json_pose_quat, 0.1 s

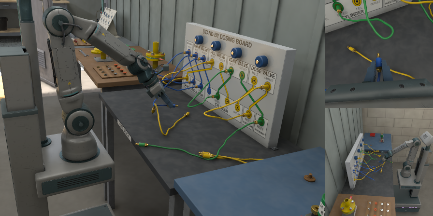R 448 -58 109, 60 -24 -77, -37 -93 0, 14. Base. Camera -189 -1175 604, 44 82 -37, 89 -46 4
{"arm": {"position": [0.448, -0.058, 0.109], "rotation": [0.064, 0.923, -0.178, 0.335], "gripper": 0.014}, "base": [0.000, 0.000, 0.000]}

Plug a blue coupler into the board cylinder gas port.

{"arm": {"position": [0.450, -0.018, 0.154], "rotation": [0.052, 0.929, -0.150, 0.334], "gripper": 0.000}}
